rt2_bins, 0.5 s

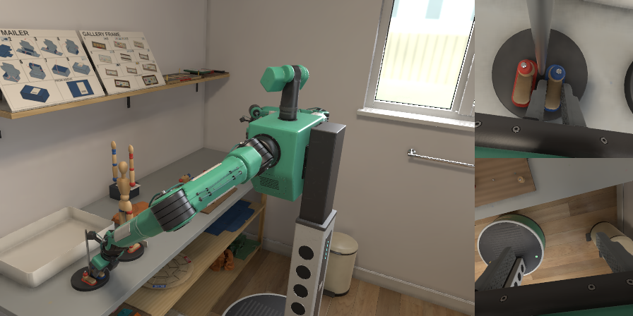R 420 -457 280, 0 0 -100, 0 -100 0, 110. L 513 596 33, 52 1 -85, 2 -100 0, 20. Base. Camera -449 1342 927, 44 -83 -34, -87 -49 6

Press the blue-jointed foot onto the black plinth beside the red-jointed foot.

0 128 128 128 128 128 128 0 128 128 127 128 128 128 175 128 128 128
